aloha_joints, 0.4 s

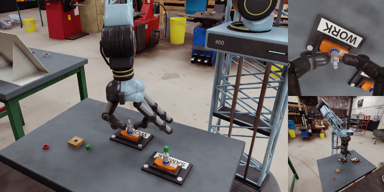R joints 56 59 55 117 -66 47 -86, 604 -122 897, -4 5 -100, -58 81 7, 21, tips 0 -23 158, 30 122 159, 0 21 160, -30 123 159. Torso joints 597. Camera 1070 360 1353, -66 -60 -46, -66 75 -2
[0.980, 1.023, 0.952, 2.045, -1.152, 0.820, -1.497, 0.14, 0.000, -0.023, 0.158, 0.030, 0.122, 0.159, 0.000, 0.021, 0.160, -0.030, 0.123, 0.159, 0.597]

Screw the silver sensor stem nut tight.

[1.003, 1.092, 1.027, 2.035, -1.240, 0.950, -2.157, 0.14, 0.000, -0.023, 0.158, 0.030, 0.125, 0.156, 0.000, 0.021, 0.160, -0.030, 0.126, 0.156, 0.598]
